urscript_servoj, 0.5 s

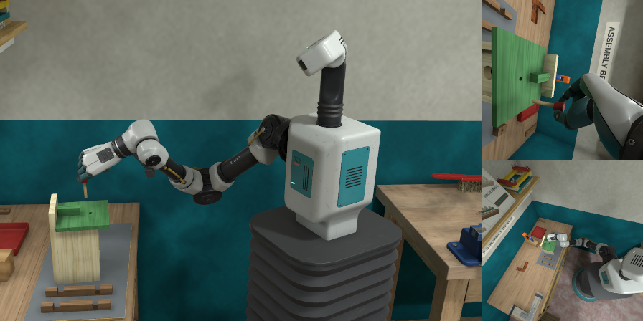R joints 21 41 120 12 -87 -27, 496 -470 293, 24 -72 -65, 94 33 -2, 6, tips 15 33 124, 16 62 125, 6 45 62, -10 42 56, -22 41 52. Torso joints 375. Base. Camera 965 1036 954, -52 -77 -36, -84 54 4
servoj([0.3659, 0.7112, 2.0918, 0.2053, -1.5114, -0.4763])
rq_move(240)
set_thumb([0.015, 0.033, 0.124])
set_index([0.016, 0.062, 0.125])
set_middle([0.006, 0.045, 0.062])
set_ring([-0.010, 0.042, 0.056])
set_little([-0.022, 0.041, 0.052])
set_torso([0.375])
set_base([0.000, 0.000, 0.0000])

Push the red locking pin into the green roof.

servoj([0.3570, 0.4993, 2.1474, 0.0464, -1.5363, -0.5486])
rq_move(255)
set_thumb([0.016, 0.045, 0.120])
set_index([0.018, 0.049, 0.121])
set_little([-0.021, 0.041, 0.052])
set_base([0.000, 0.000, -0.0006])
